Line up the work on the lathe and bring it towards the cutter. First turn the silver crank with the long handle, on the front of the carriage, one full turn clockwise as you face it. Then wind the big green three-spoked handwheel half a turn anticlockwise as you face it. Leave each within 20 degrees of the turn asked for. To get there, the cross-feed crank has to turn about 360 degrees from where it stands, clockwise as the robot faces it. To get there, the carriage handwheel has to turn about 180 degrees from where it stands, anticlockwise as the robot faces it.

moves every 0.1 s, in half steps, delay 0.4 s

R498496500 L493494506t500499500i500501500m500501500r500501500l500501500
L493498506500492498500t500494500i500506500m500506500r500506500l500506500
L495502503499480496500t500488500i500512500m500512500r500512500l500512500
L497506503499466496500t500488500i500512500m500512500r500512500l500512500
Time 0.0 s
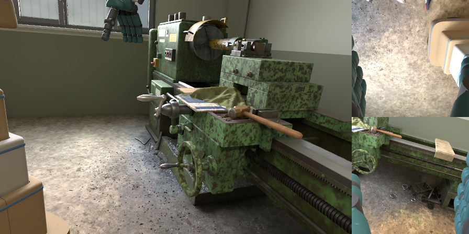C518 R404531320587507548548479415156t500404681i543593684m514593684r486593684l457593684e294498345 L438499528500600500456500410156t500597680i543407683m514407683r486407683l457407683e384409588

L496512501497452495500t500489500i500511500m500511500r500511500l500511500
L499516502497446495500t500490499i500511500m500511500r500511500l500511500
L499514502497448495500t500490500i500511500m500511500r500511500l500511500
L498514500494448493500t500490500i500511500m500511500r500511500l500511500
L498516500494446493500t500490500i500511500m500511500r500511500l500511500
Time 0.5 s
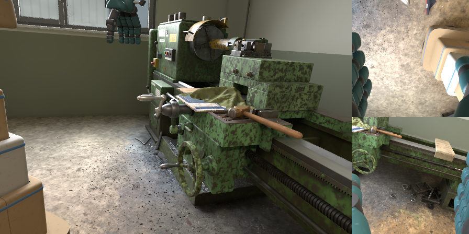C518 R404531320587507548548479415156t500404681i543593684m514593684r486593684l457593684e294498345 L438501528503600499475500403142t500586681i543418684m514418684r486418684l457418684e384412589

L498514499495446495500t500490500i500511500m500511500r500511500l500511500
L500514500495446495500t500490500i500511500m500511500r500511500l500511500
L500514502494446493500t500490500i500511500m500511500r500511500l500511500
L500514500492448494500t500490500i500511500m500511500r500511500l500511500
L498514499493448496500t500490500i500511500m500511500r500511500l500511500
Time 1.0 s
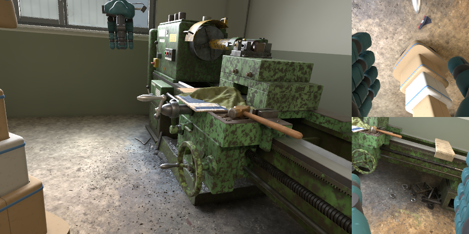C518 R404531320587507548548479415156t500404681i543593684m514593684r486593684l457593684e294498345 L439507527508600498527495404113t500573681i543434684m514434684r486434684l457434684e383418591

L498514500493446496500t500490500i500512500m500512500r500512500l500512500
L500514500491446496500t500490500i500512500m500512500r500512500l500512500
L500516500491448496500t500489500i500505500m500505500r500505500l500505500
L502516500491448496500t500489500i500505500m500505500r500505500l500505500
L502514500488446494500t500489500
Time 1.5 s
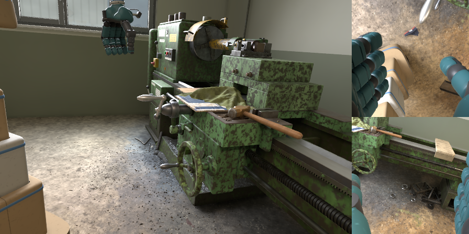C518 R405531320587507548548479415156t500404681i543593684m514593684r486593684l457593684e294498345 L441512526514599497571487431085t500561681i543450684m514450684r486450684l457450684e381430593

L500512500488446494500t500498499i500503499m500503499r500503499l500503499
L500512498489448496500t500489498i500507499m500507499r500507499l500507499
L500514498487448497500t500495500i500501500m500501500r500501500l500501500
L501514498487448497500t500491499i500503500m500503500r500503500l500503500
L501514498487448497500t500499500i500498500m500498500r500498500l500498500
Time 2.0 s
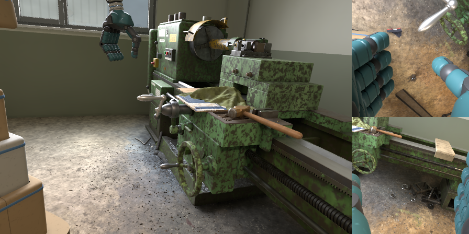C518 R405531320587507548549479415156t500404681i543593684m514593684r486593684l457593684e294498345 L442518526520598496595479477062t500548681i543459684m514459684r486459684l457459684e379440594

L501514498487448497500
L500514500487448497500i500498500m500498500r500498500l500498500
L500512500487448497500
L500512498485448497500
L501514498485448497500
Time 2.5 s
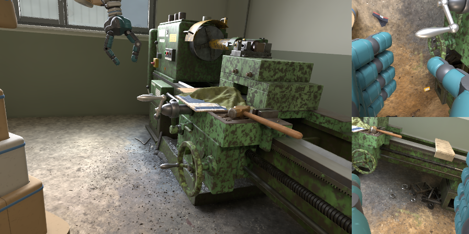C518 R405531320587507548548479415156t500404681i543593684m514593684r486593684l457593684e294498345 L444523525525597495593477529053t500541680i543462683m514462683r486462683l457462683e376451593

L502514500485448497500
L501512498485450497500
L501512498485450497500
L501514498483448498500
L501514498483448498500
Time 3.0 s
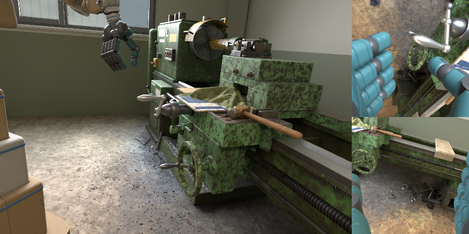C518 R404531320587507548548479415156t500404681i543593684m514593684r486593684l457593684e294498345 L445527524530595495565483574055t500542680i543461683m514461683r486461683l457461683e373461592

L501514498483450498500
L501512498483450498500
L502512500483448498500
L502512500483450498500
L501512498483456498500
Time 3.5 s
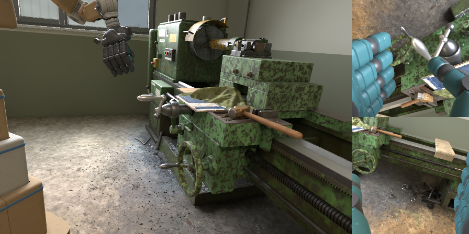C518 R404531320587507548548479415156t500404681i543593684m514593684r486593684l457593684e294498345 L446532523534594496521497598055t500542680i543461683m514461683r486461683l457461683e369472588

L500510498487464499500
L500506500492476500500
L500500500496488499500
hold
hold
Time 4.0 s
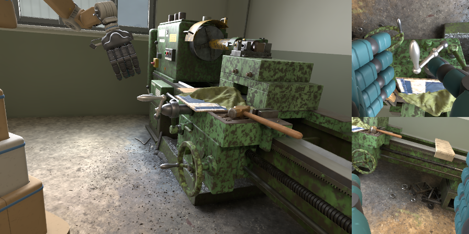C518 R404531320587507548548479415156t500404681i543593684m514593684r486593684l457593684e294498345 L447536522537593497475513596055t500542680i543461683m514461683r486461683l457461683e365481584

hold
hold
L497496503
L495494503
hold
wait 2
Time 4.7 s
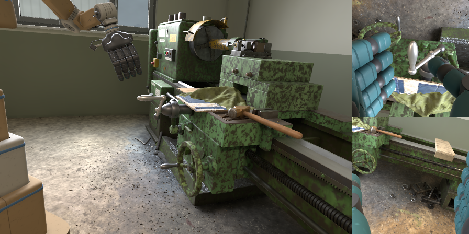C518 R404531320587507548548479415156t500404681i543593684m514593684r486593684l457593684e294498345 L447537522537593498467516593055t500542680i543461683m514461683r486461683l457461683e365483583

R498502500 L499502502
R496516501e508518500 L498516500e502528491
R497532503e506536501 L498534500e503544493
R497544503e508544500 L498542500e503552493
R498540500e512540499 L498540500e503550493
R498534500e506538499 L498534500e505542497
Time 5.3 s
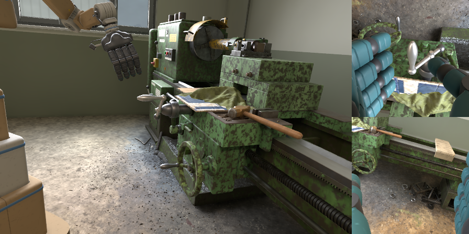C518 R404532319587507548548479415156t500404681i543593684m514593684r486593684l457593684e294498345 L447537522537593498467516593055t500542680i543461683m514461683r486461683l457461683e364482583

R498518500e501530498 L499520502e508528500
hold
hold
hold
L498498500
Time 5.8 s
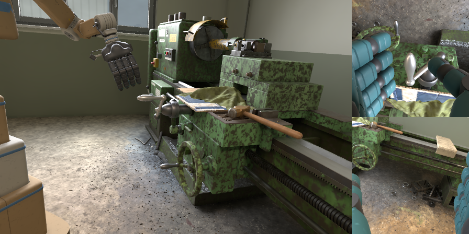C518 R404543320587507548549479415156t500404681i543593684m514593684r486593684l457593684e295508345 L447549522537593498467516593055t500542680i543461683m514461683r486461683l457461683e364494583

hold
L501510498t500495500i500505500m500505500r500505500l500505500
L507536494
L512558489
L516570488t500495500i500505500m500505500r500505500l500505500
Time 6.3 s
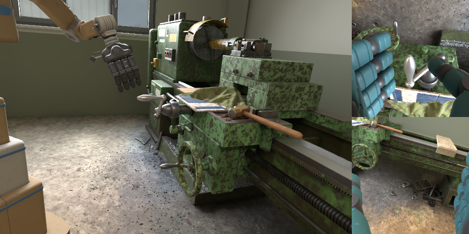C518 R404544320587507548548479415156t500404681i543593684m514593684r486593684l457593684e294510345 L447549522537593498467516593055t500542680i543461683m514461683r486461683l457461683e365494583

L521568491500502500500t500495500i500505500m500505500r500505500l500505500
L527560500
L533552509499500502500t500495500i500505500m500505500r500505500l500505500
L538548512t500496500i500504500m500504500r500504500l500504500
L538546514t500496500i500504500m500504500r500504500l500504500
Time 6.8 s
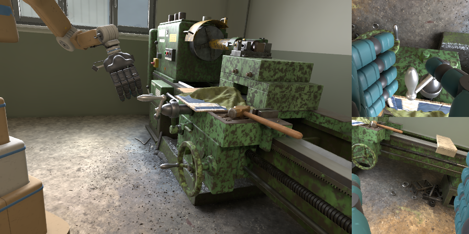C518 R404544320587507548548479415156t500404681i543593684m514593684r486593684l457593684e294510345 L450561520537593498467515593046t500538680i543466683m514466683r486466683l457466683e360508573

L540544513498500500500t500496500i500504500m500504500r500504500l500504500
L539542509t500496500i500504500m500504500r500504500l500504500
L535540502500500500500t500496500i500504500m500504500r500504500l500504500
L529540493t500496500i500504500m500504500r500504500l500504500
L521542483500500498500t500496500i500504500m500504500r500504500l500504500
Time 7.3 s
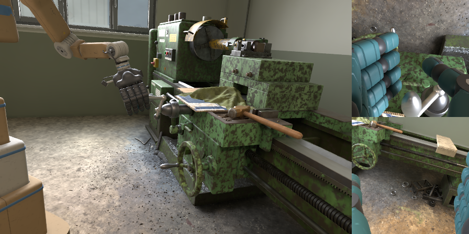C518 R404544320587507548548479415156t500404681i543593684m514593684r486593684l457593684e294510345 L460577522535594497468515593033t500532680i543473683m514473683r486473683l457473683e363515563

L515546476498500499500t500496500i500504500m500504500r500504500l500504500
L509552475498500499500t500496500i500504500m500504500r500504500l500504500
L507564484t500496500i500504500m500504500r500504500l500504500
L503570493t500496500i500504500m500504500r500504500l500504500
L500566498t500496500i500504500m500504500r500504500l500504500
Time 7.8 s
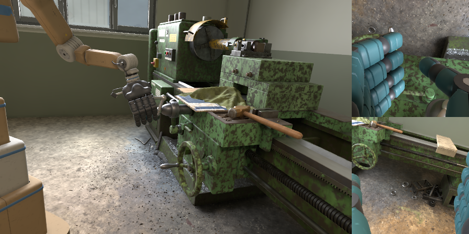C518 R404544320587507548548479415156t500404681i543593684m514593684r486593684l457593684e294510345 L469590521534594496468516593023t500527680i543479683m514479683r486479683l457479683e370518554

L495562505t500496500i500504500m500504500r500504500l500504500
L493560512t500496500i500504500m500504500r500504500l500504500
L492558520t500496500i500504500m500504500r500504500l500504500
L488554529t500496500i500504500m500504500r500504500l500504500
L485548541t500496500i500504500m500504500r500499500l500499500
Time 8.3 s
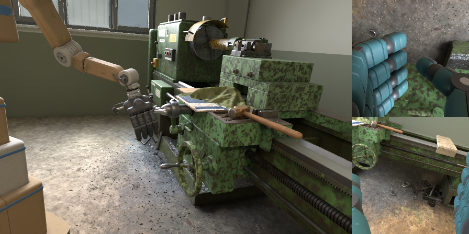C518 R405544320587507548549479415156t500404681i543593684m514593684r486593684l457593684e294510345 L472606516534594496468516593012t500522680i543484683m514484683r486484683l457484683e372523543

R499496504 L481538552502500500500t500496500i500504500m500504500
L478528563t500496500
L477516567500500500500t500496500
L475504569t500496500
L477492567500500500500t500496500
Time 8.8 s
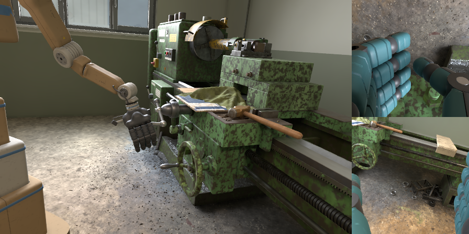C518 R404544319587507548548480415156t500404681i543593684m514593684r486593684l457593684e293510345 L470622521534594496468516593002t500518680i543489683m514489683r486489683l457489683e374523539

L476480565500500502500t500499500i500501500m500501500r500501500l500501500
L480470562500500502500t500493497i500504499m500504499r500504499l500504499
L480466562500500500500t500485492i500507497m500507497r500507497l500507497
L480458562502500500500t500479488i500510496m500510496r500510496l500510496
L480446562502500500500t500483490
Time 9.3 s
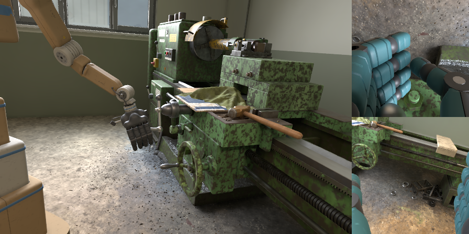C518 R404544320587507548549479415156t500404681i543593684m514593684r486593684l457593684e293510345 L464627537534594499468513594000t500513680i543489683m514489683r486489683l457489683e370522546

L480434562502498500500t500489495i500507498m500507498r500507498l500507498
L478426563502498500500t500495498i500504499m500504499r500504499l500504499
L482416554502500500500t500499500i500502499m500501499r500501499l500502499
L485408541502500500500t500505502i500499500m500499500r500499500l500499500
L491402525t500505502m500499500r500499500
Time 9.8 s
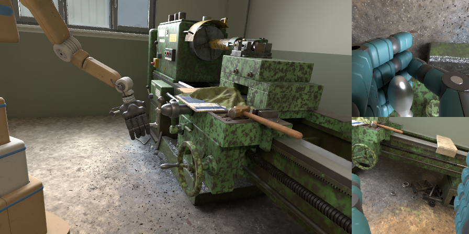C518 R404544320587507548549479415156t500404681i543593684m514593684r486593684l457593684e294510345 L459618553532595501468510594000t500506677i543492682m514492682r486492682l457492682e364517560

L496400509i500501500l500501500
L502400491t500500499i500503499m500502499r500502499l500503499
L509404469t500488494i500508497m500507497r500507497l500508497
R498498499 L518414446497500497500t500477488i500512495m500512495r500510496l500511496
L525430424495500497500t500474486i500512495m500512495r500510496l500510496
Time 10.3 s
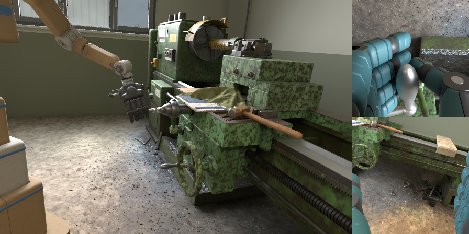C518 R404544320587507548549479415156t500404681i543593684m514593684r486593684l457593684e294510345 L455597564531595504468507594000t500509678i543489684m514489684r486489684l457489684e358503578

L532452408495500497500r500508496l500506497
R500500498 L533480404495500497500t500480490i500507497m500507497l500507497
L532506406
L527524414498500499500
R496496501 L525538414495500497500
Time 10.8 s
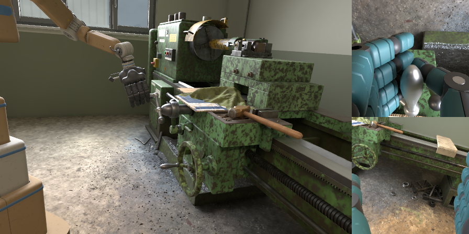C518 R404544320587507548549479415156t500404681i543593684m514593684r486593684l457593684e294510345 L457576556532595502467509594000t500510678i543495682m514495682r486495682l457495682e362493585

L525550420495500497500
L521548431
L514538447498500499500t500485493i500505498m500504498r500504498l500505498
R496496501 L506524466t500490496i500503499m500502499r500502499l500503499
L499514488500500500500t500496498i500501500m500499500r500499500l500501500
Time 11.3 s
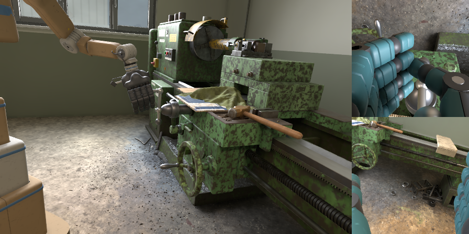C518 R405544320587507548548479415156t500404681i543593684m514593684r486593684l457593684e294510345 L466580533533594498467513594000t500509677i543495682m514495682r486495682l457495682e368510568

Lt500501500i500499501m500497501r500497501l500499501
Lt500505501i500498501m500496501r500496501l500498501
L497504503
L489494505t500504502i500498501m500496501r500496501l500498501
L470474505t500509502i500493501m500491501r500491501l500493501
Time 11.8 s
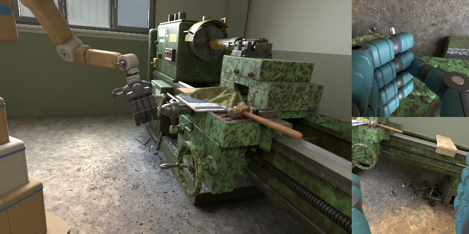C518 R404544319587507548548480415156t500404681i543593684m514593684r486593684l457593684e294510345 L470589521534594496468515593000t500509678i543494682m514494682r486494682l457494682e370518554

L449458502499500496500t500515502i500486501m500485501r500485501l500486501
L430456492501500494500t500516501i500485500m500484500r500484500l500485500
L427466484i500489500l500489500
L444472478501498496500
L473472471
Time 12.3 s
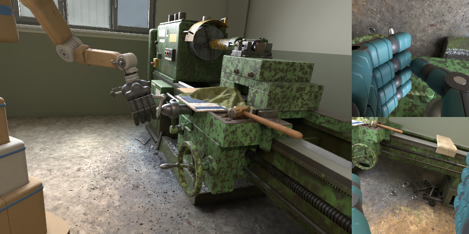C518 R405544320587507548549480415156t500404681i543593684m514593684r486593684l457593684e294510345 L467587521534594497468515593000t500514679i543489683m514489683r486489683l457489683e368518557

L502462465500500498500m500499500r500499500
L524446455498500499500
L537434448
L540428443498500499500
L540430443498500499500
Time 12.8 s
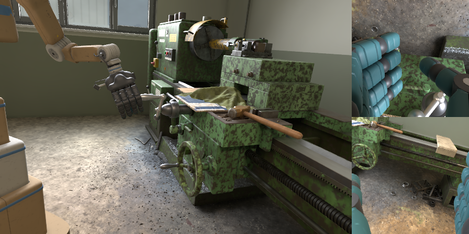C518 R404544320587507548548479415156t500404681i543593684m514593684r486593684l457593684e294510345 L452578516538592497468516593029t500529680i543474684m514474684r486474684l457474684e355519560

L534440451498500499500
L526454463498500499500
L515470478
hold
L500494500
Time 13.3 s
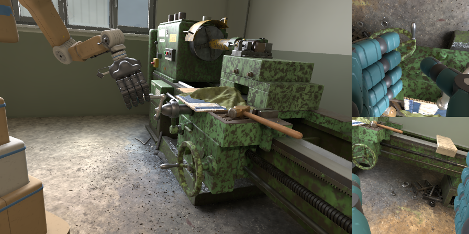C518 R404544320587507548548480415156t500404681i543593684m514593684r486593684l457593684e294510345 L462561502540592496468518593030t500530680i543474684m514474684r486474684l457474684e369521550

hold
hold
hold
hold
L499500504
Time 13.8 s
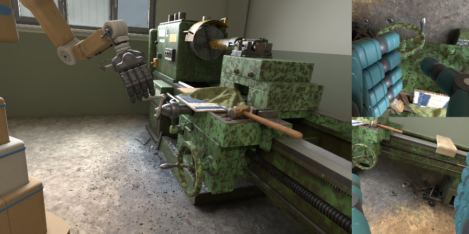C518 R404544320587507548548479415156t500404681i543593684m514593684r486593684l457593684e293510345 L466554496540591495468519593030t500530680i543474684m514474684r486474684l457474684e375520545

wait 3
R499498502 L500498502
R499502502e510506498 L500504502e507508494
R499510502e510516498 L499512502e505516495
R499520502e508524498 L497522503e505524497
R499526502e508530498 L499528502e505532497
R499534502e508536498 L499534502e505538495
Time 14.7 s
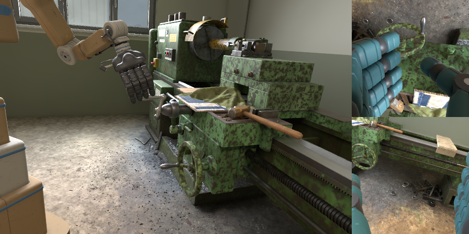C518 R404544320587507548548480415156t500404681i543593684m514593684r486593684l457593684e294510345 L466555496540591495468519593030t500530680i543474684m514474684r486474684l457474684e375520546

R498540500e512540499 L498540500e504542493
R499546502e516540498 L498548500e502544491
R499544502e514540499 L499548502e503542493
R499540502e510540500 L499542502e503542495
R499538502e508540498 L499538502e505540497
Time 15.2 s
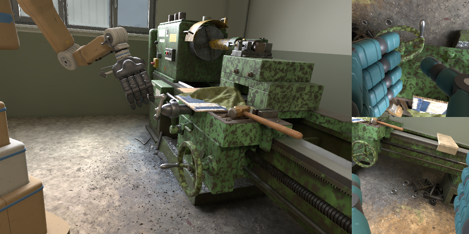C518 R404552320587507548549480415156t500404681i543593684m514593684r486593684l457593684e294518345 L466562496540591495468519593030t500530680i543474684m514474684r486474684l457474684e375528546

R497536503e508540498 L499538502e507540496
R497538503e508540498 L499538502e507540496
R499536502e506540499 L498536500e507540496
R499536502e508540498 L498538500e507540496
R499534502e506540499 L500536502e507540496
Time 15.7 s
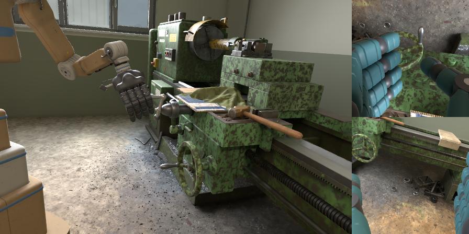C518 R404565320587507548548479415156t500404681i543593684m514593684r486593684l457593684e295529345 L466575496540591495468519593030t500530680i543474684m514474684r486474684l457474684e374539546

R499538502e508540498 L499538502e507540496
R499536502e508540498 L499538502e508540498
R499538502e508540498 L499540502e505540497
R498536500e508540498 L499538502e507540496
R499534502e505540497 L498536500e508540498
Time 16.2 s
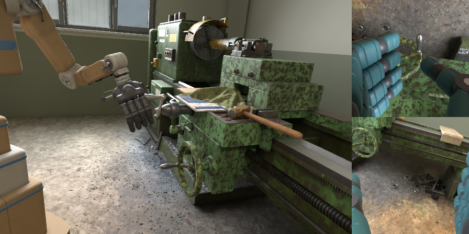C518 R404576320587507548549479415156t500404681i543593684m514593684r486593684l457593684e294541345 L466587496540591495468519593030t500530680i543474684m514474684r486474684l457474684e375551546

R500536502e506540499 L498538500e508540498
R499538502e506542499 L499538502e508540498
R499538502e505542497 L499538502e508540498
R499538502e505542497 L500538502e508540498
R499536502e505542497 L500538502e508540498
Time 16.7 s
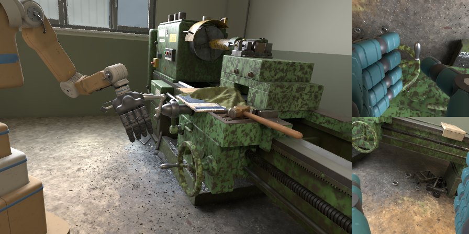C518 R404587320587507548549480415156t500404681i543593684m514593684r486593684l457593684e293552344 L466598496540591495468519593030t500530680i543474684m514474684r486474684l457474684e375562547

R499534502e505540497 L499538502e508540500
R498536500e505540497 L498538500e508540498
R498538500e505542497 L498540500e508540498
R500536502e505542497 L499538502e510540500
R500536502e503542497 L499536502e511538502
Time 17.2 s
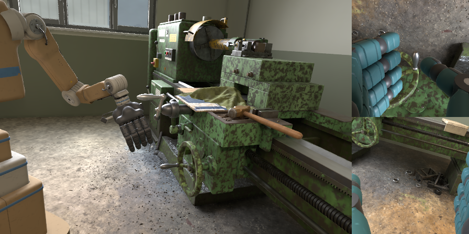C518 R404599320587507548549480415156t500404681i543593684m514593684r486593684l457593684e293564344 L466610496540592495468519593030t500530680i543474684m514474684r486474684l457474684e376573548

R499538502e503542497 L500538500e510540500
R498536500e503542495 L500538500e510540500
R498530500e499540494 L500532502500500500500e513536503
R499522502e497536495 L500522502e516530507
R499512502e501526496 L498514500e511522502
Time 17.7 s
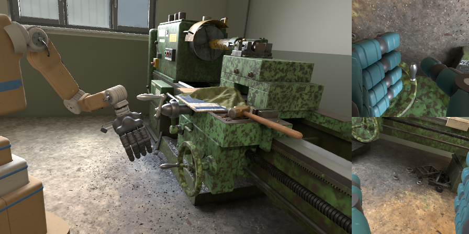C518 R404610320587507548549479415156t500404681i543593684m514593684r486593684l457593684e292576343 L466621496540592495468519593030t500530680i543474684m514474684r486474684l457474684e377584550

R500504502e506512499 L498506500e505512497
L500500502
hold
R498498500
hold
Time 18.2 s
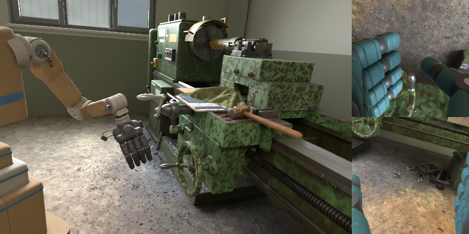C518 R404619320587507548549480415156t500404681i543593684m514593684r486593684l457593684e290586342 L466629496540592495468519593030t500530680i543474684m514474684r486474684l457474684e379592552

hold
L519518504499500502500t500496500i500505500m500505500r500505500l500505500
L542536505497502505500t500495500
L555548506497502505500i500506500m500506500r500506500l500506500
L559552507497502505500t500495500i500506500m500506500r500506500l500506500
L558560509496502507500t500495500i500505500m500505500r500505500l500505500
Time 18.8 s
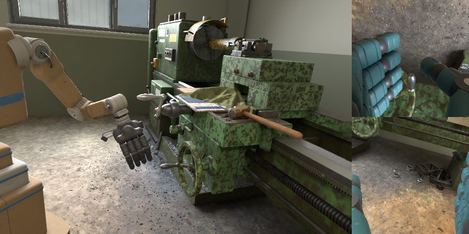C518 R404619320587507548548479415156t500404681i543593684m514593684r486593684l457593684e290586342 L466630496540592495468519593030t500530680i543474684m514474684r486474684l457474684e379592552

L554564512496502509500t500495500i500505500m500505500r500505500l500505500
L550560513496502509500t500495500i500505500m500505500r500505500l500505500
L546554512496502507500t500495500i500505500m500505500r500505500l500505500
L544550510497502505500t500495500i500505500m500505500r500505500l500505500
L539548509499502504500t500495500i500505500m500505500r500505500l500505500
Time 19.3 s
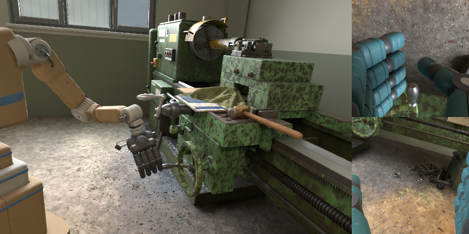C518 R404619320587507548548479415156t500404681i543593684m514593684r486593684l457593684e290586342 L481644498534594492468519593017t500524680i543482684m514482684r486482684l457482684e388592546

L531546503t500495500i500505500m500505500r500505500l500505500
L522544497498500499500t500495500i500504500m500504500r500504500l500504500
L515546486t500495500
L514550472t500495500
L518560453498500499500t500498499i500502499m500502499r500502499l500502499
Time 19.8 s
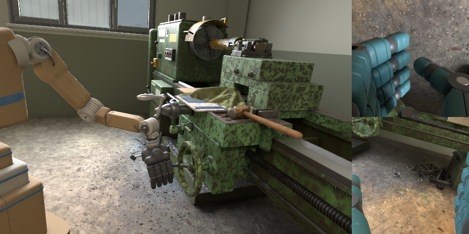C518 R404619320587507548548479415156t500404681i543593684m514593684r486593684l457593684e290586342 L494660501526596489468519593004t500518680i543489684m514489684r486489684l457489684e399589537

L521558431498500499500t500491496i500505498m500505498r500505498l500505498
R500498502 L524542418498500500500t500482491i500508496m500508496r500508496l500508496
L525522414498500499500t500480489i500509496m500509496r500509496l500509496
L524498416498500499500t500486494i500507498m500507498r500507498l500507498
L528468407496500499500t500492497i500504499m500504499r500504499l500504499
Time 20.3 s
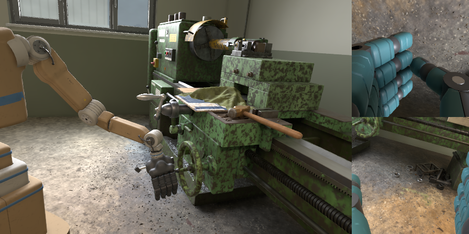C518 R404619320587507548548479415156t500404681i543593684m514593684r486593684l457593684e290586342 L499673496527595486469522592000t500513680i543493684m514493684r486493684l457493684e404589526

L532436410497500497500t500498499i500502500m500501500r500501500l500502500
L536408418501502498500t500502500i500499500m500499500r500499500l500499500
L532402433504502501500i500499500l500499500
L526404445502502501500i500501500m500499500r500499500l500501500
L520404452501502504500t500499500i500501500l500501500
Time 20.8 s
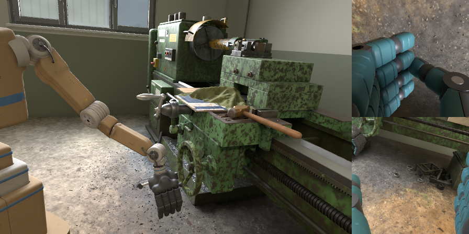C518 R405619320587507548549479415156t500404681i543593684m514593684r486593684l457593684e290586342 L505681476528594480468529590000t500510679i543495683m514495683r486495683l457495683e412585509

L521384458500502500500t500487495i500504498m500503498r500503498l500504498
R494494501 L519372467t500476489i500508497m500507497r500507497l500508497
L512382481502500500500t500471485i500510496m500510496r500510496l500510496
L507392496t500476488i500507497m500507497r500507497l500507497
L503398512t500476487i500508496m500508496r500509496l500509496
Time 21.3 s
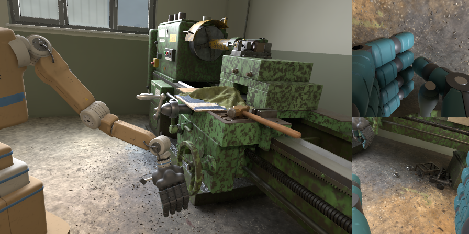C518 R405619320587507548548480415156t500404681i543593684m514593684r486593684l457593684e289586342 L510663460529593476469533589000t500518681i543494683m514494683r486494683l457494683e414584506

L498412525504500501500i500509496m500509496r500509496l500509496
L496434534504498501500
L497464530
Lt500478488
hold
